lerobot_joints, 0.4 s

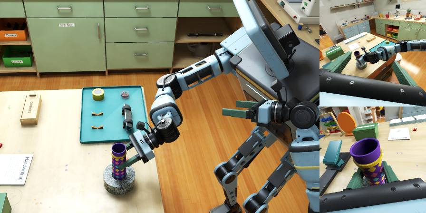R joints 95 18 -69 86 3 -73 -109, 735 -98 130, 91 -10 -40, -10 -99 1, 48. L joints 98 39 -21 133 -96 76 2, 432 95 409, 47 -82 -32, -87 -36 -35, 110. Torso joints 354. Camera 1092 644 1091, -44 -63 -65, -85 52 6
{"right_j1.pos": 95.4, "right_j2.pos": 18.5, "right_j3.pos": -69.2, "right_j4.pos": 85.5, "right_j5.pos": 3.2, "right_j6.pos": -72.8, "right_j7.pos": -109.3, "right_grip.pos": 44, "left_j1.pos": 98.5, "left_j2.pos": 39.4, "left_j3.pos": -21.5, "left_j4.pos": 133.0, "left_j5.pos": -96.3, "left_j6.pos": 75.6, "left_j7.pos": 1.6, "left_grip.pos": 100, "t1.pos": 354.3}

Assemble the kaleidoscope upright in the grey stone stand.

{"right_j1.pos": 94.3, "right_j2.pos": 18.4, "right_j3.pos": -69.7, "right_j4.pos": 84.8, "right_j5.pos": 2.1, "right_j6.pos": -71.7, "right_j7.pos": -108.4, "right_grip.pos": 41, "left_j1.pos": 98.5, "left_j2.pos": 39.4, "left_j3.pos": -21.5, "left_j4.pos": 133.0, "left_j5.pos": -96.3, "left_j6.pos": 75.6, "left_j7.pos": 1.6, "left_grip.pos": 100, "t1.pos": 354.3}
